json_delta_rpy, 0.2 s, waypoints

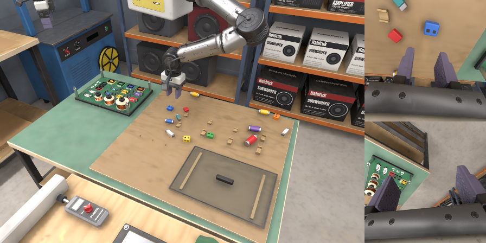R 420 -360 298, 0 1 -100, -57 -82 -1, 94. L 297 316 88, 0 0 -100, 15 -99 0, 36. Base. Camera 1029 918 744, -60 -46 -66, -60 80 0

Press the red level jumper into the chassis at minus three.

{"right": {"position": {"x": -0.3, "y": 0.1, "z": -0.3}}, "left": {"position": {"x": -11.4, "y": 21.9, "z": -8.5}, "rotation": {"roll": 0.0, "pitch": -0.1, "yaw": 19.1}}, "base": {"forward": 0.0, "left": -0.2, "turn_left": 0.0}}
